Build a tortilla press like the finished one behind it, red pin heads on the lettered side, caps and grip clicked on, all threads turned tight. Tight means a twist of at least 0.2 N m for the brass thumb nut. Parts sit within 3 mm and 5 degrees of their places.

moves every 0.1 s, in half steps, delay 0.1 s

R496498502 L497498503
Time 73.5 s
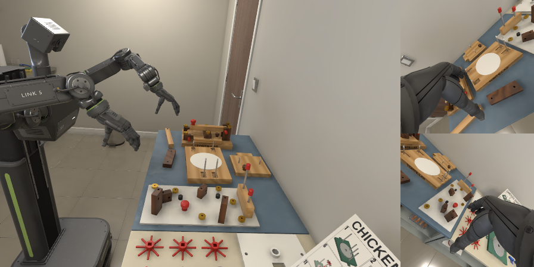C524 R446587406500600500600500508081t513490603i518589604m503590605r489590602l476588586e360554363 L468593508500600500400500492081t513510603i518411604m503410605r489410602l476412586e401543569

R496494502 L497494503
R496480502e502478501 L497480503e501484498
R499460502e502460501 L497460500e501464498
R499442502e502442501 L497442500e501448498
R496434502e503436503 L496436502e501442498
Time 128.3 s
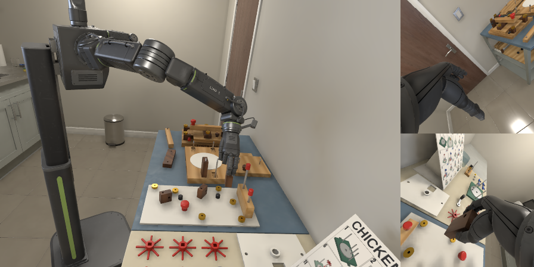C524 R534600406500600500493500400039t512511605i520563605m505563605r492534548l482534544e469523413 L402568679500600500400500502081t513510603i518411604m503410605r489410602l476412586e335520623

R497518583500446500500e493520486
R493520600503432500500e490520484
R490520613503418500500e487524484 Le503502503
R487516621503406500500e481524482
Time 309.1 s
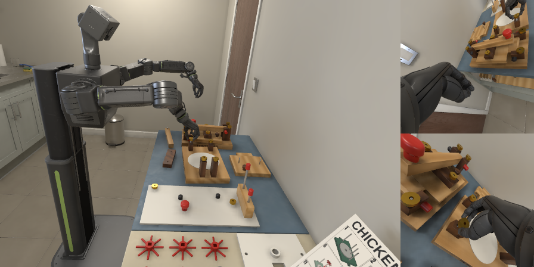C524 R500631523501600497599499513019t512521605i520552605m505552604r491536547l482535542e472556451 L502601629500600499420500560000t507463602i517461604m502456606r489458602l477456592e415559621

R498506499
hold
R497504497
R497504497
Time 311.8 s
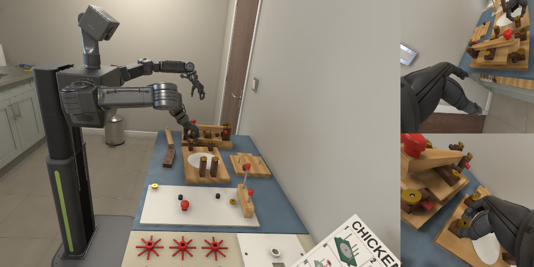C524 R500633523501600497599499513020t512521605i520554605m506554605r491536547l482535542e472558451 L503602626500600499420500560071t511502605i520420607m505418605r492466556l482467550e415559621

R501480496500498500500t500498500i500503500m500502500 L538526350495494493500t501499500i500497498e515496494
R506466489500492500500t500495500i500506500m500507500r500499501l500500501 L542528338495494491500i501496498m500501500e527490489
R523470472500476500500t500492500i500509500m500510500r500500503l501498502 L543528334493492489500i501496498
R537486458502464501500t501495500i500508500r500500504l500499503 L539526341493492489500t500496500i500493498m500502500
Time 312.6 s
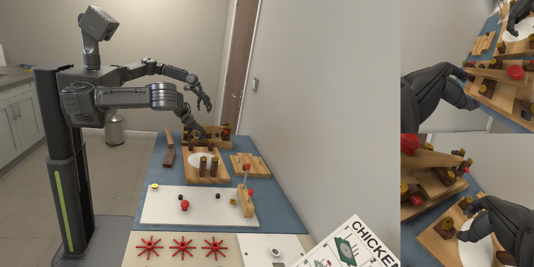C524 R506630517501600498595500531040t513513605i520565605m506565605r491534552l482533547e472556442 L515610583507600495416509553057t513492605i520420607m505426605r492466555l482467549e422557618

R497498500l501500501 Li500497498
Li501497498
Rr500500501 Li501497498
Rl500500501 Lt500488501i500498500m500506500r500500499l500500499
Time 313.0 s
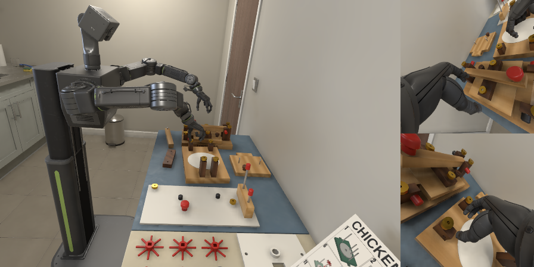C524 R506630517501600498595500531040t513513605i520565605m505566605r491533555l482533549e472556441 L515610583508600495416509553066t513500604i519421607m505421605r492466556l482467550e422557618

R500500497 L498496496t500501500i500494498m501500500r500499500
Lt500503500i500497498m500499500r500499500
Li500499499r500500501l501500500
Lt500502500i500503500
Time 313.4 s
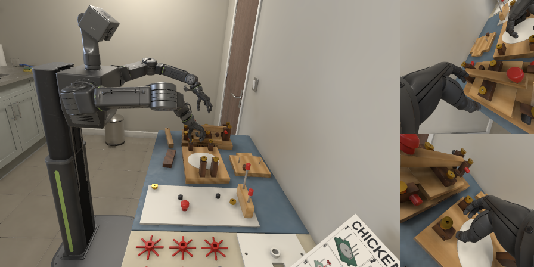C524 R506630517501600498595500531040t513513605i520565605m505566605r491533556l482533550e472556441 L515610583508600495416509553065t512498605i520417606m506423605r492466555l482467550e422557618

L498498496t500495500i500502500m500502500r500501500
Lt501483500i500507501m500508500r500500498l500500498
R497498497 Lt500501500i500500499m500499500r500500499l500500501
R511502483500486500500t500505500i500495500m500495500e500498484 L507504469498498499500i500500499l500500501
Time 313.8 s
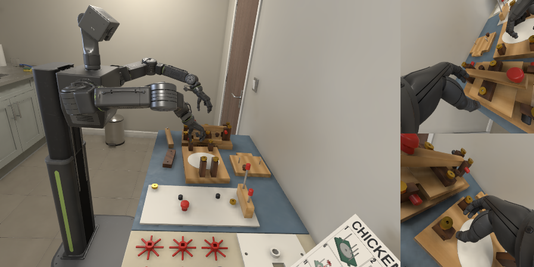C524 R506630517501600498595500531040t513513605i520565605m505566605r491533556l482533550e472556441 L515610582508600495416509553054t513491605i520422606m505426605r492466555l482467549e422557618

R536510459502464501500e498502455 L521512421498496496500r500500501
R559516437502444501500t500505500i500495500m500495500e495502434 L533522372497494495500
R570522423503434503500t500505500i500495500m500495500e493508430 L541528342496494492500
R572518425504436501500t500505500i500495500m500495500e493508445 L544528332495492491500
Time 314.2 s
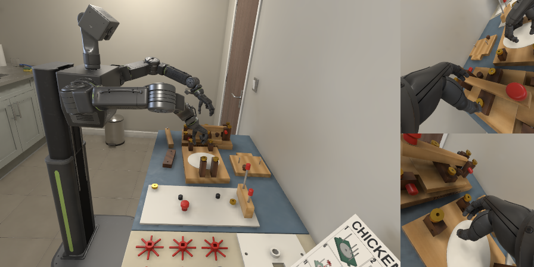C524 R512632511500600498587501550030t513518605i520560605m505561605r491533556l482533550e471556436 L519612570509599494415511551066t512499605i520421605m505421605r492466555l482467550e427555615

R564516434504442501500t500505500i500494500m500495500e494518457 L543528334495492491500
R553522448504452498500t500505500i500494500m500495500e498536470 L540528337495492491500
R539536462503464497500t500505500i500494500m500495500e501550483 L538528343495494491500
R524546473501476498500t500505500i500494500m500495500 L533536362495494491500
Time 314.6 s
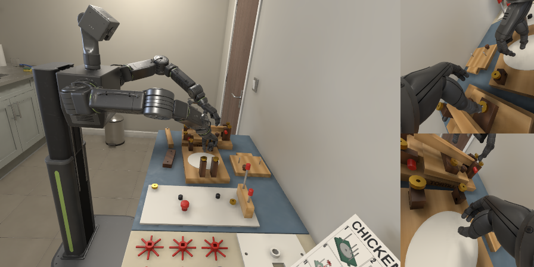C524 R522635501499600500567501575017t513524605i520553606m505554605r491533556l482533550e470558427 L526617543514599492413516547066t512500605i520421605m505421605r492466556l482467550e442551603

R511544486t500505500i500494500m500495500 L526548392
R502530494t500505500i499494500m500495500 L517552429497496495500
Rt500506500i499494500m500495500 L506546464
Rt500506500i500495500m500495500 L501532486
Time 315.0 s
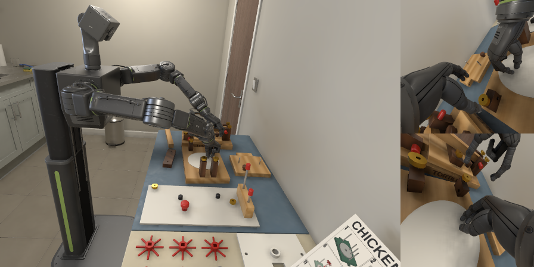C524 R525642498500600500561500579005t513530605i520546606m505548605r491533556l482533550e470565426 L530625526517598491413520545066t512500605i520421605m505421605r492466556l482467550e453558591

Rt499506500m500495500
Rt500504499i500497499m500498499
Rt501509497i499495498m500496498r500501498l501500499 L497502500
Rt501510496i498495498m500495498r500500497l501500498 L497500500
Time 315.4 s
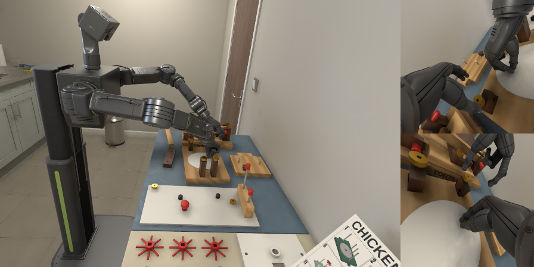C524 R525643498500600500561500579000t513535605i520542606m505544605r491534555l482533550e470565426 L531628525518598490413521544066t512500605i520421605m505421605r492466556l482467550e454562590

Rt500505498i499498499m500498499
Rr500500498l500500498
Rr500500498l500500498
R496500502r500501498 L497498500
R495498503l500501499 L496498502
hold
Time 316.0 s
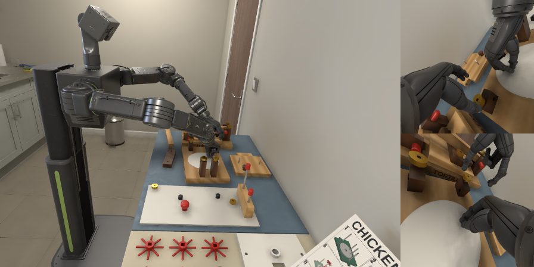C524 R525643498500600500561500579000t512536604i520542605m505543605r492534551l482533547e470565426 L531628525518598490413521544066t512500605i520421605m505421605r492466556l482467550e454562590

L496500502
hold
hold
hold
R496502499
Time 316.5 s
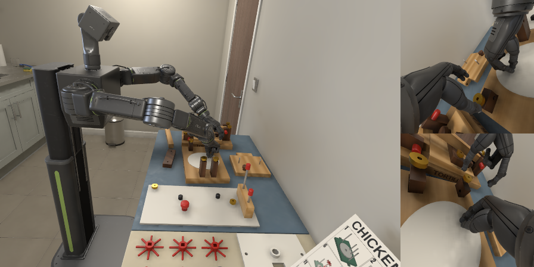C524 R525643499500600500561500579000t512536604i520542605m505543605r492534551l482534546e470565426 L530628525518598490413521544066t512500605i520421605m505421605r492466556l482467550e454562591

R496506499
R496512499
R498514499
R498518499t501505498i499497499m500498499
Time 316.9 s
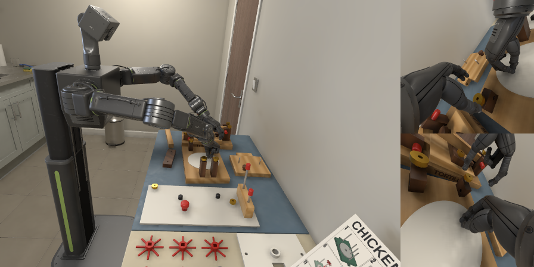C524 R524643499500600500561500579000t512536604i520542605m505543605r492534551l482534546e470566427 L530628525518598490413521544066t512500605i520421605m505421605r492466556l482467550e454562591

R498522499t501510496i498495498m500495498
R498524499t502514495i498493497m499494497r500501498l500500498
hold
Rr500500498
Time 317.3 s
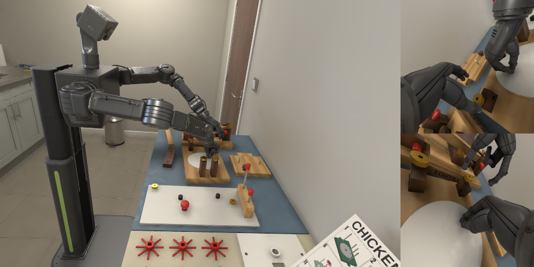C524 R524643499500600500561499579000t512537604i520541605m505542604r492535550l482534545e470567427 L530628525518598490413521544066t512500605i520421605m505421605r492466556l482467550e454562590

Rr500501498l500501498
hold
hold
L503506503
R498526499r500500499 L505514504
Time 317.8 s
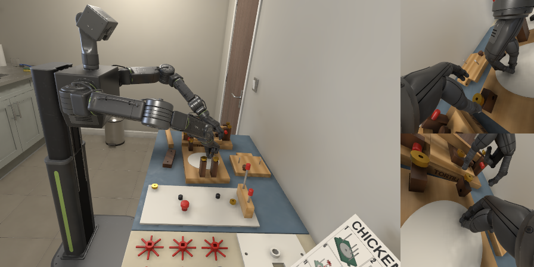C524 R524643499500600500561500579000t512537604i520541605m504541604r492536548l481535543e470567427 L530628525518598490413521544066t512500605i520421605m505421605r492466556l482467550e454562590

L503522503
L505524504
L522518508
L542510509
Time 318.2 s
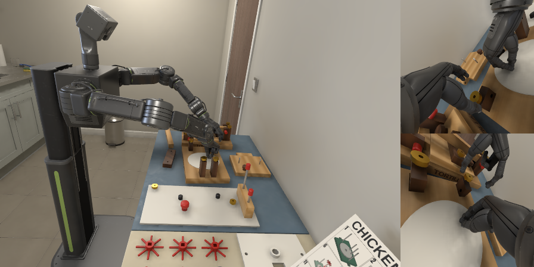C524 R524643499500600500561500579000t512537604i520541605m504541604r492536547l481535543e470567427 L530631525518598490413521544066t512500605i520421605m505421605r492466556l482467550e454564590

L554504500
L553502489
L541500472
R500526500t502512495 L524500458t502494501e523500457
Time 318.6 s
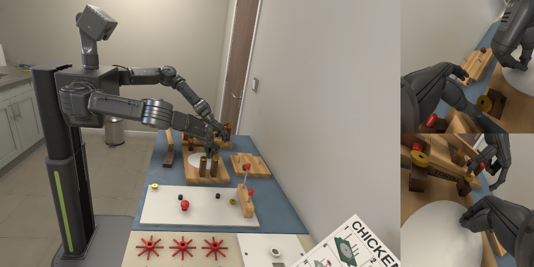C524 R524643499500600500561500579000t512537604i520541605m504541604r492536547l481535543e470567427 L538632525518598490413520544071t510505604i520421605m505421605r492466556l482467550e457564585

L497500453t504493501
Ri498495498 L476500460t507494501
L460502480t508498500
R500524500 L455502505t507502500
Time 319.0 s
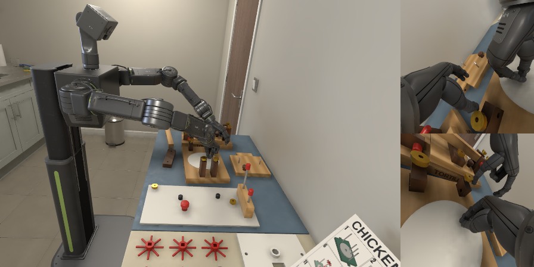C524 R524643499500600500561500579000t512537604i520540605m504541604r492536547l481535543e471567427 L537632518518598490413521545062t511495605i520421605m505421605r492466556l482467550e460564580

L466502529t501503500
L483502543t498504500
L507502545
L530502540t494504499
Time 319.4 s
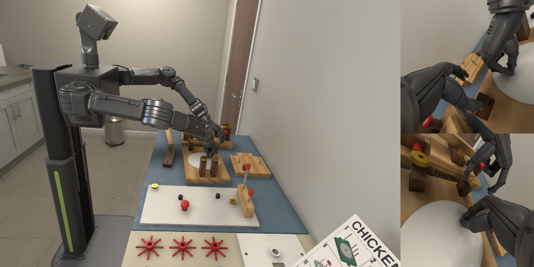C524 R524643499500600500561500579000t512537604i520540605m504541604r492536547l481535543e470567427 L532632522519598490413521544064t518498605i520421605m505421605r492466556l482467550e457565586

L545502521t492501499e516482471
L550502499t491496500
L541500472t493494500
R498526499 L524500455t498494501
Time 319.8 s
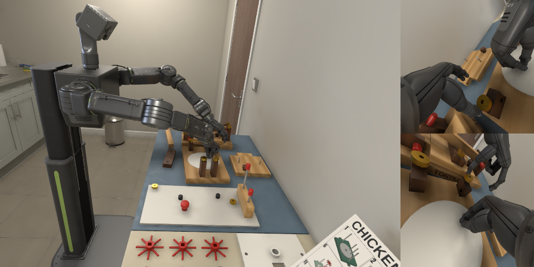C524 R524643499500600500561500579000t512537604i520540605m504541604r492536547l481535543e471567427 L538632526518598490413521544069t509503604i520421605m505421605r492466556l482467550e458563584

L497502453t501496501
L476502463t505497501
R498524499 L461502481t507499501
L456502503t508504501
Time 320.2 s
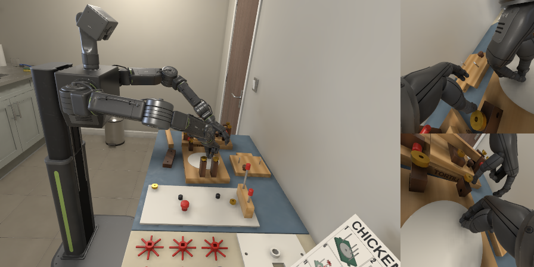C524 R524643499500600500561500579000t512537604i520540605m504541604r492536547l481535543e471567427 L537632519518598490413521545060t506493604i520421605m505421605r492466556l482467550e460563580

L464502528t507507500
L482504544t504509499
L505504548t500509499e492488516
L528504541t496508499
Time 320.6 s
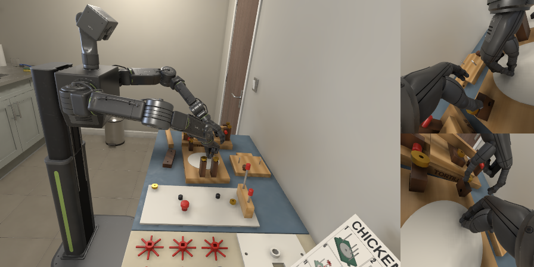C524 R524643499500600501561499579000t512537604i520540605m504541604r492536547l481535543e470567427 L532632522519598490413521544063t519497605i520421605m505421605r492466556l482467550e457565586

L543502520t493505499
R498526499 L550502499t491500500
L540500476t492495500
L524500458t496492501
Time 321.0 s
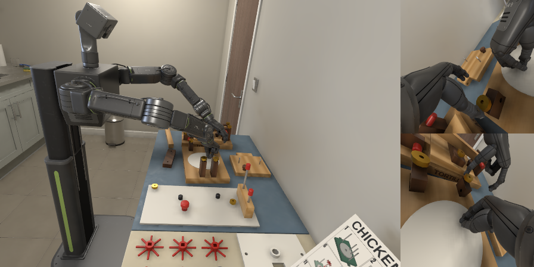C524 R524643499500600500561500579000t512537604i520540605m504541604r492536547l481535543e471566427 L538632525518598490413520544075t511508603i520421605m505421605r492466556l482467550e458562584

L498502452t501492501
L477500458t506493502
L461500478t510496502
R498524499 L456502503500498500500t512502501
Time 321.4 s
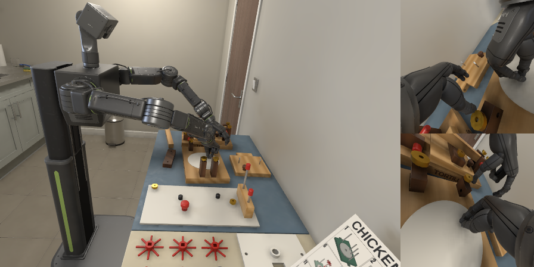C524 R524643499500600500561500579000t512537604i520540605m504541604r492536547l481535543e471566427 L537632519518598490413521545060t505494604i520421605m505421605r492466556l482467550e460563580

L464504528t509506500e478500539
L477504543t505508499
L487502541t500505499
L489500530t497504499
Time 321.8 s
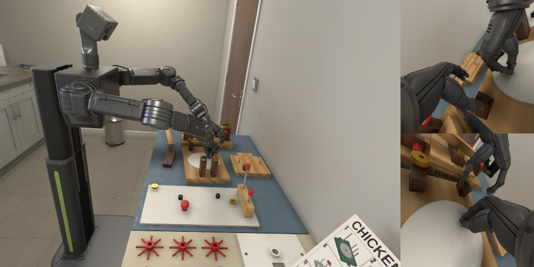C524 R524643499500600500561499579000t512537604i520540605m504541604r492536547l481535543e470567427 L532633522519598491413521544065t518499605i520421605m505421605r492466556l482467550e457564586

L492500516t496502500
Lt497500500
hold
Lt498499500
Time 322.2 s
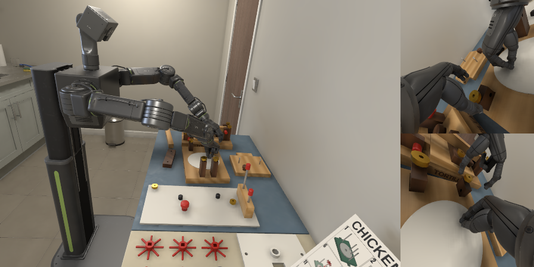C524 R524643499500600500561500579000t512537604i520540605m504541604r492536547l481535543e470567427 L530632525518598491413521544067t513501604i520421605m505421605r492466556l482467550e455563589

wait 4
L504504501
L504506501
hold
L503504500
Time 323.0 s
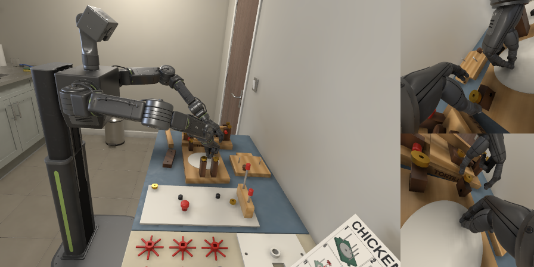C524 R524643499500600500561500579000t512537604i520540605m504541604r492536547l481535543e470567427 L531633525518598491413521544067t512500604i520421605m505421605r492466556l482467550e455563589

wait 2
L504502501
L523502506
L542500509
L556500502
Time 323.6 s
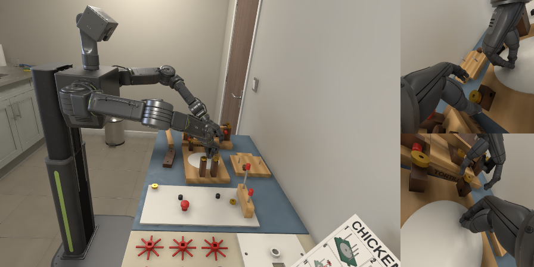C524 R524643499500600500561500579000t512537604i520540605m504541604r492536547l481535543e470567427 L531633526518598491413521544067t512500604i520421605m505421605r492466556l482467550e455563588

L554500487
L541498469t501497501e521510458
L523500457t503496501e517518467
Re501514506 L495502455t504497501e507518485
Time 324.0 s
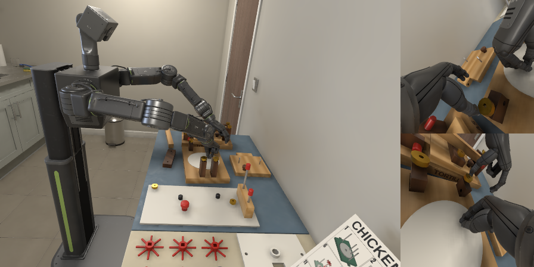C524 R524643499500600500561500579000t512537604i520540605m504541604r492536547l481535543e470567427 L539633524518598491413520544068t510502604i520421605m505421605r492466556l482467550e459562581

L474504463
L461500484t503500500
L458500507t501501500
L466502529t499502499
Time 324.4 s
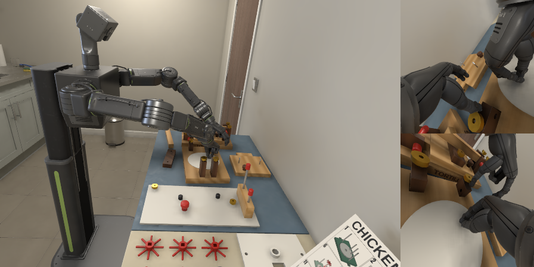C524 R524643499500600501561499579000t512537604i520540605m504541604r492536547l481535543e470567427 L537633518518598491413521544064t514498605i520421605m505421605r492466556l482467550e460565580

L481502542
L506504546t496504499
L528504541t493505499
L545502524t489502500
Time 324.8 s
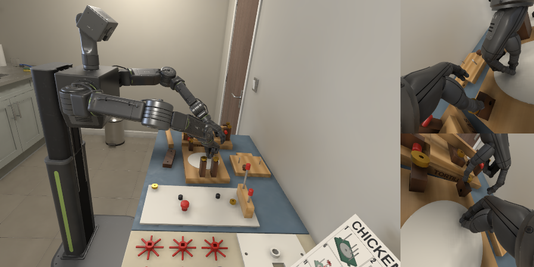C524 R524643499500600501561499579000t512537604i520540605m504541604r492536547l481535543e470567427 L533633523519598490413521544066t521499604i520421605m505421605r492466556l482467550e457565586

R498526499 L553502502e524488455
L543500476t487492501e526492449
R498528499 L524502458t495490501
L497502453t499493501
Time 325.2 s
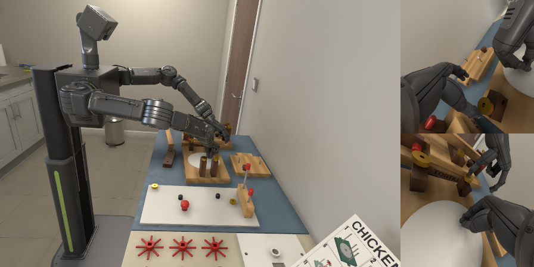C524 R524643499500600500561499579000t512537604i520540605m504541604r492536547l481535543e470567427 L539633525518598490412520544071t508504604i520421605m505421605r492466556l482467550e459563581

R498526499 L475500464t503495500
L461500484t504499500
L457500506t506502500
L467502527t505505500
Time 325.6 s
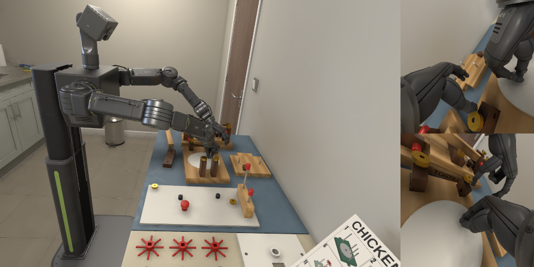C524 R524643499500600501561499579000t512537604i520540605m504541604r492536547l481535543e470567427 L537633518518598491413521544059t507493604i520421605m505421605r492466556l482467550e460564580

L482504544t504509500
L506504549t500511499
L527506543t496511499e502480494
L544504525t491508499e514484473
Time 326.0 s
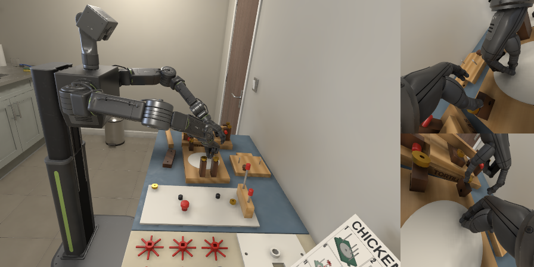C524 R524643499500600501561499579000t512538604i520540605m504541604r492536547l481535543e470567427 L533632523518598490413521544063t521497605i520421605m505421605r492466556l482467550e457564586

L550502502t489501500e520482457
L543502476t488495501
L527500457t494492501
L500500453t500492501
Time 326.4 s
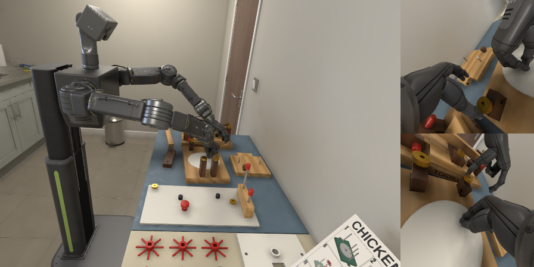C524 R524643499500600500561499579000t512537604i520540605m504541604r492536547l481535543e470567427 L539633525518598491412520544074t508508603i520421605m505421605r492466556l482467550e459562581

L478500461t505492502
L461500478t509495502
L456502503t511501501
L464502528t510505500
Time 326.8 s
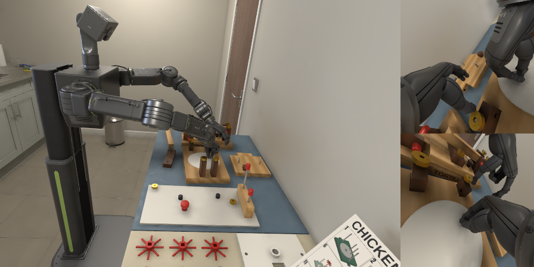C524 R525643499500600501561499579000t512537604i520540605m504541604r492536547l481535543e470567427 L537633518518598491413521544059t505493604i520421605m505421605r492466556l482467550e460563580

L482502544t506509499
L508504548t502510499
L527500543t497509499
L536484535t493507499
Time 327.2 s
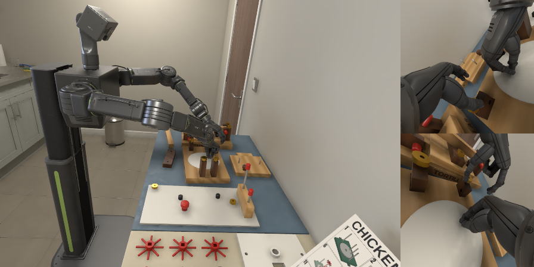C524 R524643499500600501561499579000t512538604i520540605m504541604r492536547l481535543e470567427 L533633523519598490413521544063t521497604i520421605m505421605r492466556l482467550e457564586

L535470526t489503500
L526470519
R494528498 L514480509t486494501
Lt495495501
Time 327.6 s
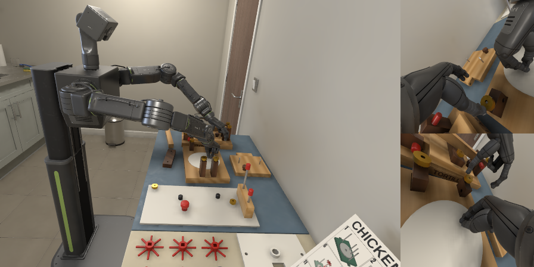C524 R525643499501600501561499579000t512538604i520540605m504541604r492536547l481535543e470568427 L538629527518598490412521544072t516505604i520421605m505421605r492466556l482467550e457559584

L502498501t498496501
R494526498 Lt501497500
Lt501499500
hold
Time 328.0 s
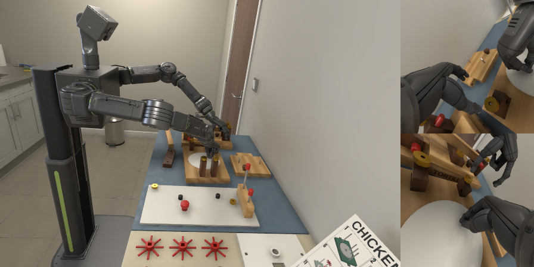C524 R525643499501600501561499579000t512538604i520540605m504541604r492536547l481535543e470567427 L538628528518598491413521544066t512500604i520421605m505421605r492466556l482467550e457558584

L496492499500502500500
L487474497500506500500
L465450492500514500500e482476529
L438428488500526500500e465458546
L410430483500540500500
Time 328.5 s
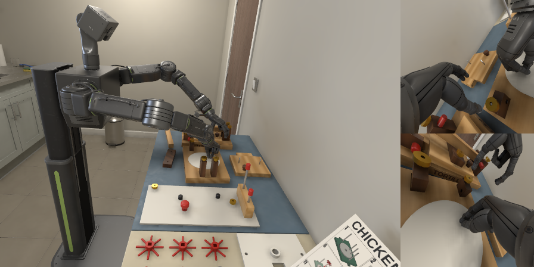C524 R525643499500600501561499579000t512538604i520540605m504541604r492536547l481535543e470567427 L536625527518598490414521546067t512500604i520421605m505421605r492466556l482467550e456556586

L387450477500552500500
L377486474499554502500
L381524475499552502500
L401550479499544502500
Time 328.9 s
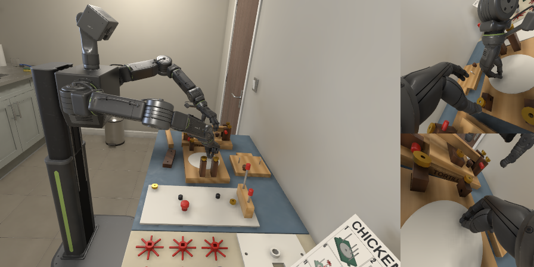C524 R525643499501600501561499579000t512538604i520540605m504541604r492536547l481535543e470567427 L520616524516598486428521566067t512500604i520421605m505421605r492466556l482467550e449550596

L426564483499534502500
L449562487499524502500e498532509
R495526496 L468548492500514503500e502522501
L481530495
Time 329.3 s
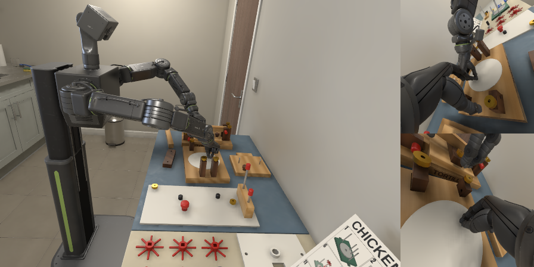C524 R525643499501600501561499579000t512538604i520540605m504541604r492536547l481535543e470567427 L506624522512598483444521580067t512500604i520421605m505421605r492466556l482467550e446556600

L490516497
L497506497500502500500
hold
hold
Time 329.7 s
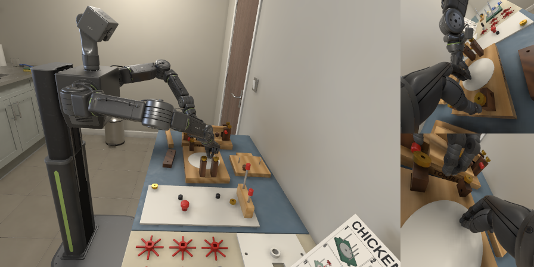C524 R525643499501600501561499579000t512538604i520540605m504541604r492536547l481535543e470568427 L503628521511598483446521582067t512500604i520421605m505421605r492466556l482467550e446557600

hold
L498508499
L498516499e500516503
L498522499e502524501
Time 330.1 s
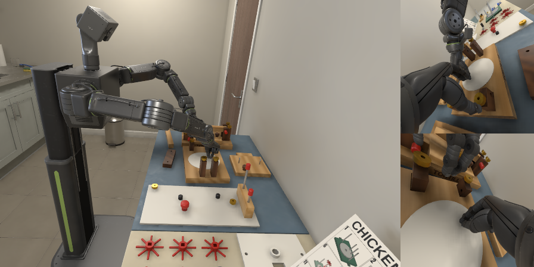C524 R525643499501600501561499579000t512538604i520540605m504541604r492536547l481535543e470568427 L503628521511598483446521582067t512500604i520421605m505421605r492466556l482467550e446558600

L504524498e503530503
L521518494
L540510486
L544506474
